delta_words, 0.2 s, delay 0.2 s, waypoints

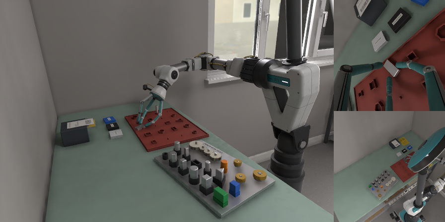R -145 424 1018, -51 70 -50, 51 71 49, 37, tips 0 -25 199, 22 12 200, -22 12 200. Base. Camera 1301, -2 34 94, 100 5 0

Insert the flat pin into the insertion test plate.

R left 1 down 10 away 1 tipaway 0t500500500i500500500m500500500 B500499500
